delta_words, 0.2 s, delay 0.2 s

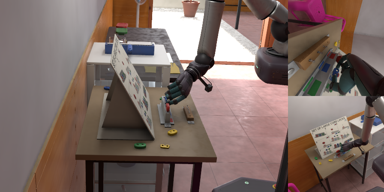R 104 534 1313, -83 55 -4, 7 3 -100, 14, tips 18 26 107, 17 66 108, 6 45 64, -10 43 56, -22 42 51. Base. Camera 1373, 2 37 93, 100 -4 0

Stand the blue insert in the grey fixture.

R down 3 near 1 tipaway 0 close 14t500502498i501495498m500500501r500500500l501500501 B500500500
